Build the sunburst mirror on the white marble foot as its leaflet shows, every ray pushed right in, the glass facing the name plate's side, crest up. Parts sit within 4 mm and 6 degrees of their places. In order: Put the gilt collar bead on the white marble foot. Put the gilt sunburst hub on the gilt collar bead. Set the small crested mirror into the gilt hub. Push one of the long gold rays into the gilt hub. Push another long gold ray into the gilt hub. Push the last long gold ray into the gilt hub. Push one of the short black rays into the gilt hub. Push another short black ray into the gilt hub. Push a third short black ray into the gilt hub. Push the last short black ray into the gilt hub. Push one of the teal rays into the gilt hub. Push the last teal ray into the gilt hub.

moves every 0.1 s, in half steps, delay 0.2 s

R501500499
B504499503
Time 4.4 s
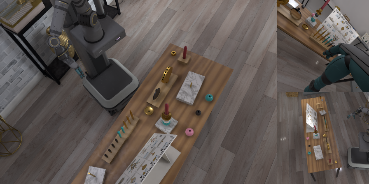C562 R383773432500600500567500426081t513490603i518589604m503590605e388694516

B515496512
B529493523
B542490534
B552488541
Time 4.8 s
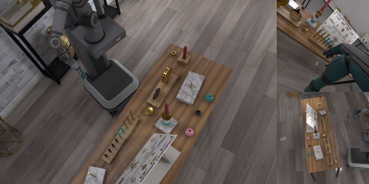C562 R389773427500600500570499428081t513490603i518589604m503590605e392694510

B558487545
B559488546
B555488544
B547489538
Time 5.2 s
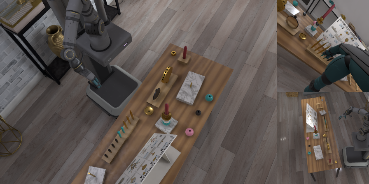C562 R416773408500600500578500438081t513490603i518589604m503590605e407694491

B536492530
B523495519
hold
hold
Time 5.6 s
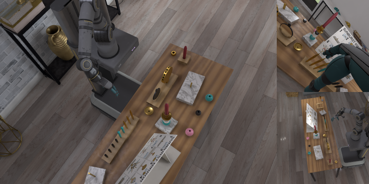C562 R436773397500600500584500445081t513490603i518589604m503590605e419694480

hold
hold
hold
R535502517503490501500t500504501i500497501m500496500
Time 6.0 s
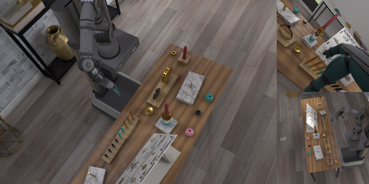C562 R435773397500600500584500445081t513490603i518589604m503590605e420694480

R568506537504480500500t500509501i500491501m500491500
R596510553504470500500t500511501i500489501m500488500
R604512559506466499500t500513500i500488500m500488500
R607514567507462500500t500508500m500493500
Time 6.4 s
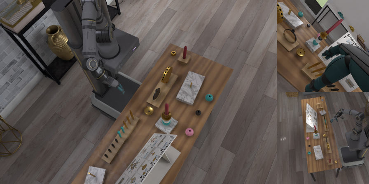C562 R445774403500600502589501454071t513498605i518580606m503582605e421693482

R604520571509460499500t500507500i500496500m500498500
R598526577506460499500t500502500i500499500m500498500
R593532580505460497500t500505500i500498500
R587536586505460497500t501515499i500491500m500495500
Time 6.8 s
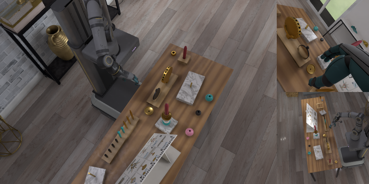C562 R465778416499600506597502478055t513507605i518573605m503575605e422693483

R579542588505460497500t500501500i500497500m500497500
R572548592504462495500t500508499i500494499m500495499
R566552596502464496500t499493500i500503500m500499500
R560554599502466496500
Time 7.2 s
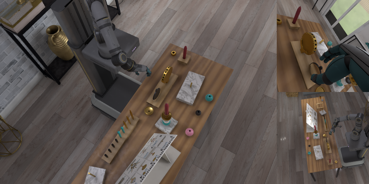C562 R480785433499600508600501503043t513513604i518568605m504571605e424693481

R556556599502466496500
R553556599500468496500t500497500i500501500
R553556599500470496500
R552554601498472497500
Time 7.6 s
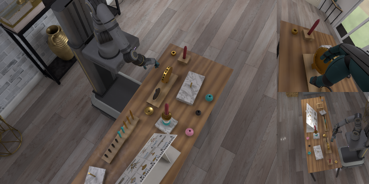C562 R491796451499600509597499525049t512509604i518571606m504570605e428694477

R553552603498472497500
R554550605498472497500e542520457
R556546604498474497500e551526452
R561542601496476498500
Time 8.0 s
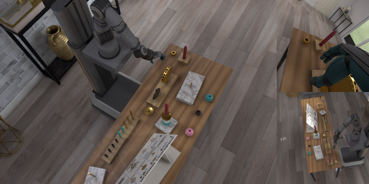C562 R501806471499600507591498542050t512508604i518570605m503570605e435697471

R568536600496478498500
R575534597496478498500
R581532591495480496500
R582536581495480496500
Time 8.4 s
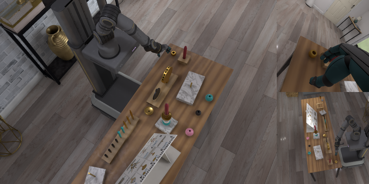C562 R513814489499600505583499556050t512508604i518570605m504570605e448704463

R580542569494482497500
R561548545495486499500
R539548523496490498500
R517532506
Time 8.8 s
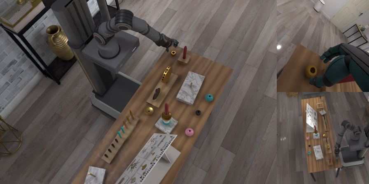C562 R526822503499600501576500565050t512508604i518570605m504570605e463713466

R507514500
hold
R501498497500500500500
hold
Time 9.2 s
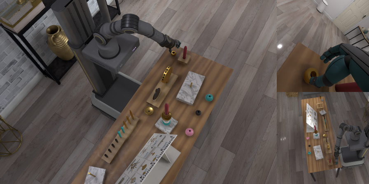C562 R529826504500600500574500567050t512508604i518570605m504570605e466718464

hold
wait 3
R501498497
hold
hold
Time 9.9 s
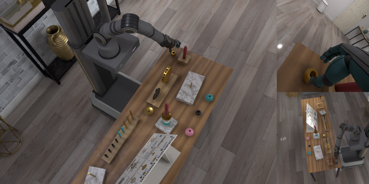C562 R529826504500600500574500567050t512508604i518570605m504570605e466718464

hold
R494496490
R491494480
R492508482
R497526490
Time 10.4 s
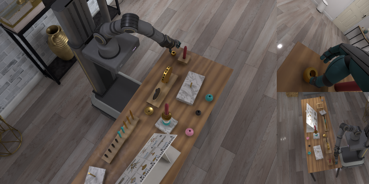C562 R528825502500600500574500567050t512508604i518570605m503570605e466717464

R499540498500498500500
R499540498
R499532498
R500522500
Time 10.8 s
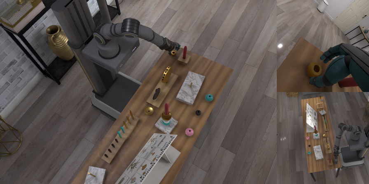C562 R528830501500600500574500567050t512508604i518570605m504570605e467721460

R502512499
hold
hold
hold
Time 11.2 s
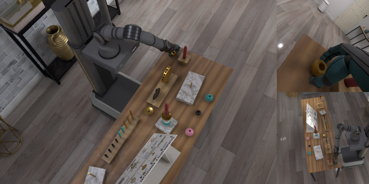C562 R528835501500600500574500568050t512508604i518570605m503570605e468727455

Rt501506500i500496500m500497500
Rt500505500i501498500m499498500
Rt500505500
Rt500504500i501498500m499498500
Rt500504500i501498500
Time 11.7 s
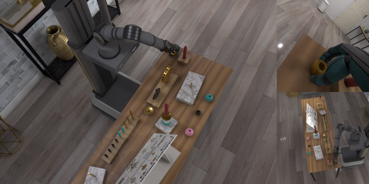C562 R528835501500600500574500568043t513513604i518568605m503569605e468727455

Rt500504500
Rt500504500i501498500m500498500
Rt500504500
hold
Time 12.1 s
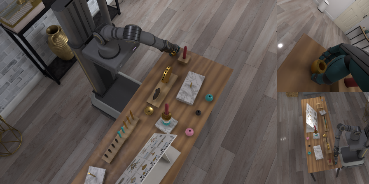C562 R528835501500600500574500568037t513517604i519566605m502567605e468727455

Rt501503500i500498500m500498500
Rt500504500
hold
Rt500504500m500498501
R499498498t500505499
R495494496
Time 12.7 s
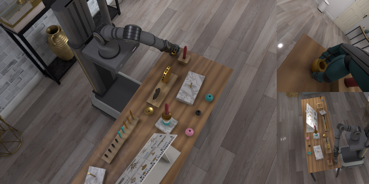C562 R528834501500600500574500568033t513520605i520565606m502564606e468727455

R494488494
R495476496m501498500
R498466497
R497456499e486450543
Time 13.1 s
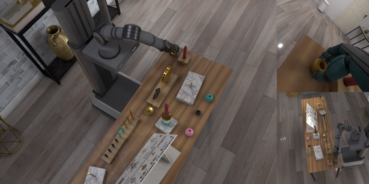C562 R527833501500600500574500568032t513521605i520566606m502564607e467725456

R497454499e484450549
R499466498e488464535
Re495484519
hold
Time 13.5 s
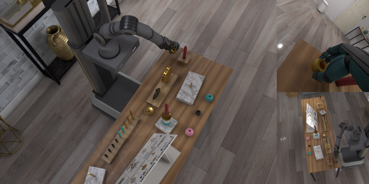C562 R527825501500600500574500567032t513521605i520566606m503564607e464716463

hold
hold
R494464490500498500500
R486432476499496498500
R477420444499494498500
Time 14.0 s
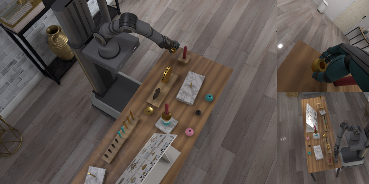C562 R527824500500600500574500568032t513521605i520566606m503564607e463715465

R475438413499494498500
R493456388
R515468380499496498500
R540474382499498498500
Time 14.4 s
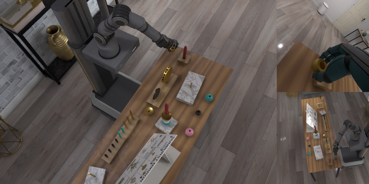C562 R523812489502600499571499570032t513521605i520566606m503564607e454706468

R552476384
R559478387500502500500
R562478387499504498500e536540474
R563482389
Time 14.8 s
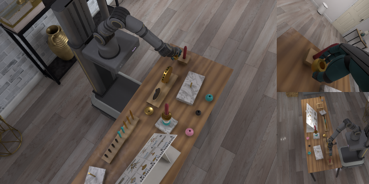C562 R530807468503600499571499571032t513521605i520566606m503564607e457710463

R562488387497504499500
R555500389497504499500
R549510395499504498500
R539524419499504498500
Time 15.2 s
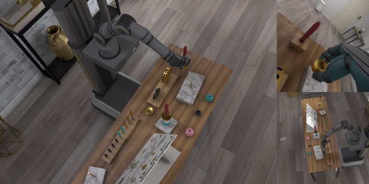C562 R541804450503600499572499570032t513521605i520566606m503564607e462717459

R524532446499504498500
R513526474
hold
hold
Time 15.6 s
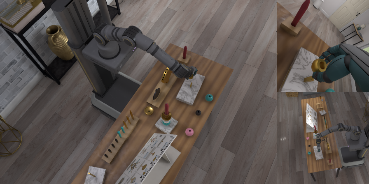C562 R548808434502600498573499568032t513521605i520566606m503564607e468730453

hold
hold
R499498498499500498500
R502506492
R508520479499500498500
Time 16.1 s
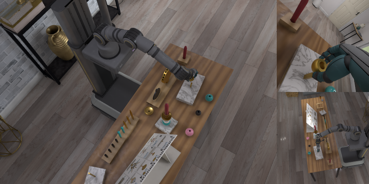C562 R549809433503600498574499568032t513521605i520566606m503564607e469732452

R511526475499500498500
R506518483
R500506493
hold
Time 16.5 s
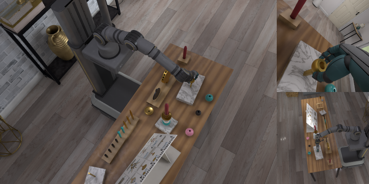C562 R550813429504600497574499568032t513521605i520566606m503564607e470737450

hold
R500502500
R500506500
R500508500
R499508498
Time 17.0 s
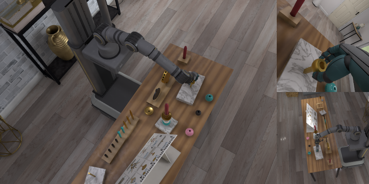C562 R550813429504600497574499568032t513521605i520566606m503564607e470738450

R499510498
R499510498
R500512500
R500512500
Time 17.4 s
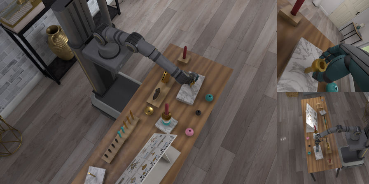C562 R550815429504600497574499568031t513521604i520565606m503564607e470739450

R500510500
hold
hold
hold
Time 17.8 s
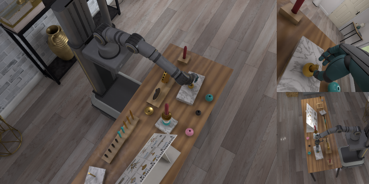C562 R550817429504600497574499568026t513524604i520564606m503562607e471740450

R499484498t500492501i498498500m500500499
R498466501498502501500t500486501i498504500m500505499
R498442513496512505500t500485501i498507500m500508499
R499428526492524507500t500489500
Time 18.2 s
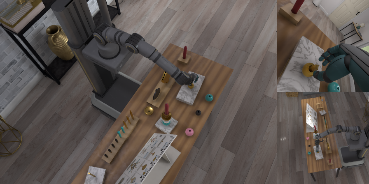C562 R550815429504600497574499567032t513519605i518564606m503563606e470738450

R497428543491534508500
R493438555491540508500m500502500
R490450562490542506500
R488460558490544506500
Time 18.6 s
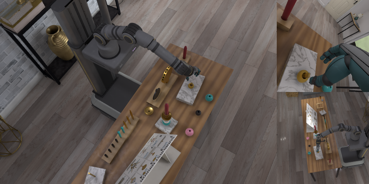C562 R550803436499600491585506552049t513508605i517570606m503570605e467723459

R485468553490544503500
R481472546494544501500
R473476537495542499500
R468478528495542499500
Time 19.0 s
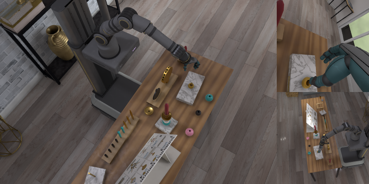C562 R547796446493599487596510525050t513508605i517570606m503571605e463711472

R459480522496542498500
R453480514500544496500
R442480504500544493500
R433478497502544492500
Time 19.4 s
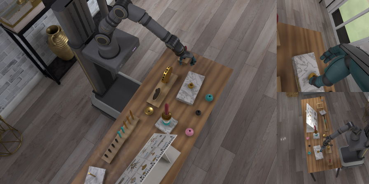C562 R540793451491599487600508498050t513508605i517570606m503571605e456704482

R426480492505542493500
R418482487507542491500
R414488483508542490500
R414496483508542490500
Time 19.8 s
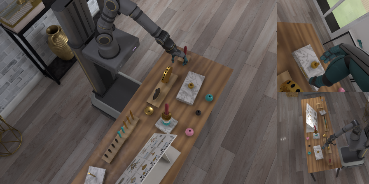C562 R527789450494599491596503471050t513508605i517570606m503571605e445698488

R427512487511538491500
R447526489512530493500
R470522492507520496500
hold
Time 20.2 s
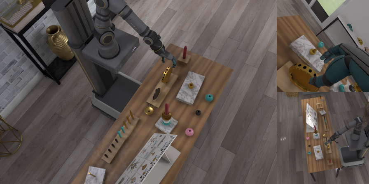C562 R513790448500600499586500449050t513508605i517570606m503571605e435695489

R499502498
R501500497501500502500
hold
hold
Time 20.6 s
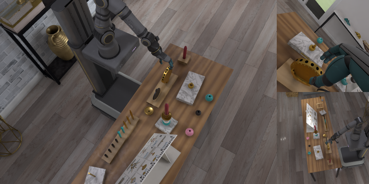C562 R512792448500600500584500445050t513508605i517570606m503571605e435695489

hold
R505510485500498500500
R510522473500496500500
R510534473
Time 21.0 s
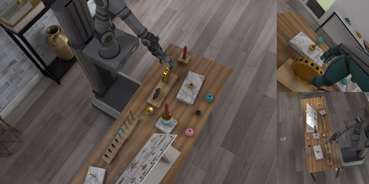C562 R512792447500600500584500446050t513508605i517570606m503571605e436695489

R506538487
R502540496
R499540498
R499534498
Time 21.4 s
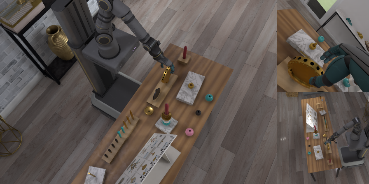C562 R513799444500600500585500447050t513508605i517570606m503571605e442697484

R500526500
R500516500
hold
hold
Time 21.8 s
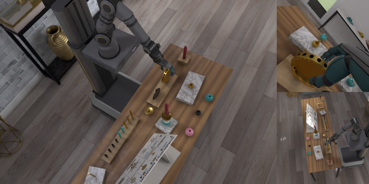C562 R513804444500600500585500447050t513508605i517570606m503571605e445698481

hold
Rt500503500i500496500m500497500
Rt501511500i501495501m500496501
Rt500510500i502497501m499497501
Rt500509500i502497501m499496501
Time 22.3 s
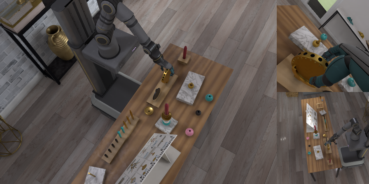C562 R513805444500600500585500447045t513511605i518567606m503569606e445698481

Rt500508500i501496500m500495500
Rt501508500i500495500m500495500
Rt501508500i500495500m500495500
Rt501508500i500496500m500495500
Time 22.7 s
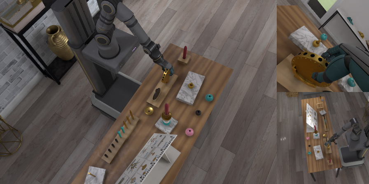C562 R513805444500600500585500447029t514522605i519563606m503563606e445698481

Rt501508499i500495500m500495500
Rt501508499i499495500m500495500
Rt501508499i499495500m500494499
Rt501510497i499494499m501494498
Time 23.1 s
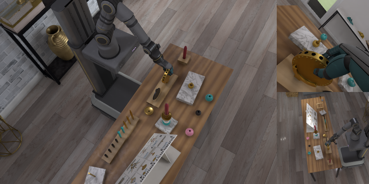C562 R513805444500600500585500447016t515530605i519558607m503558607e445698481

Rt500511497i499494499m501494498
hold
R497496499t498512496
R494492501
R494482501
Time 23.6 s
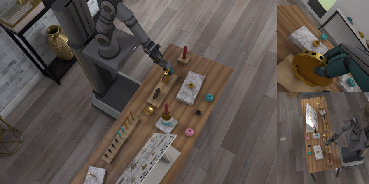C562 R513804444500600500585500447014t515531605i518557607m503557606e445698481

R496474500
R500464500
R500456500
R500452500
